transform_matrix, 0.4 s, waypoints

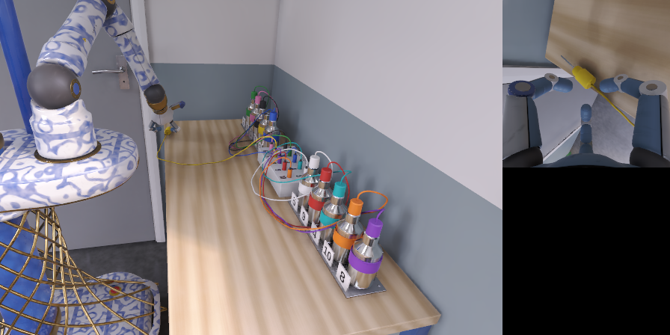R 319 475 43, 14 63 -76, -17 -74 -65, 44, tips 0 -30 133, 26 15 132, -26 15 132. Base. Camera 319 -874 559, 25 85 -47, 97 -25 6
matrix: 0.977 -0.165 0.136 0.319 -0.214 -0.745 0.632 0.475 -0.003 -0.646 -0.763 0.043; gripper: 0.044; thumb: 0.000 -0.030 0.133; index: 0.026 0.015 0.132; middle: -0.026 0.015 0.132
base: 0.000 0.000 0.000

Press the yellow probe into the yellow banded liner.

matrix: 0.980 -0.154 0.127 0.322 -0.200 -0.743 0.639 0.496 -0.004 -0.651 -0.759 0.027
